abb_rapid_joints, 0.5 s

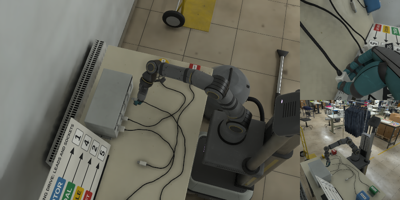R joints 9 28 -5 82 48 67 -128, 563 8 56, 37 0 -93, 0 100 0, 12, tips 13 25 104, 17 50 106, 4 51 106. Torso joints 454. Base. Camera 317 716 1633, 11 -42 -90, -97 -26 0
MoveAbsJ [8.5,28.1,-5.2,81.9,47.7,67.3,-128.2], vmax, fine, tool0;
g_MoveTo 12.4;
Set_thumb [13.1,25.4,104.2];
Set_index [17.0,50.3,105.5];
Set_middle [3.6,50.6,105.5];
Set_torso [453.7];
Set_base [0.0,0.0,0.0];

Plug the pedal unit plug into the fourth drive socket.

MoveAbsJ [8.5,29.4,-5.0,80.2,47.8,67.3,-127.9], vmax, fine, tool0;
g_MoveTo 0.2;
Set_thumb [15.1,46.1,96.3];
Set_index [17.3,35.3,99.6];
Set_middle [3.9,43.0,102.4];
